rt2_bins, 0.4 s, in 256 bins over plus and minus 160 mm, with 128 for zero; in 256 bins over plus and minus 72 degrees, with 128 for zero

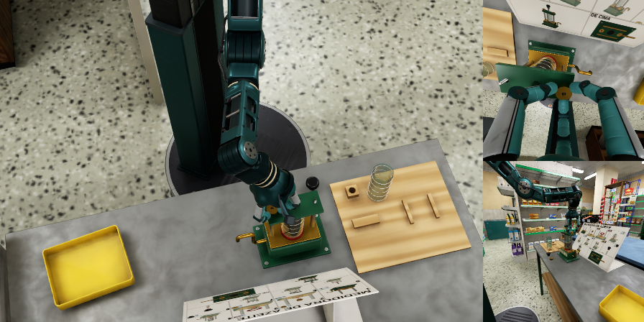R 331 -439 226, 0 0 -100, -95 -30 0, 23, tips 0 -20 151, 18 10 152, -17 10 151. Base. Camera 599 -1050 1668, -23 42 -88, 90 42 -4

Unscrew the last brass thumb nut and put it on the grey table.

0 128 128 128 128 128 50 215 128 127 128 128 128 128 128 128 128 128 128 128
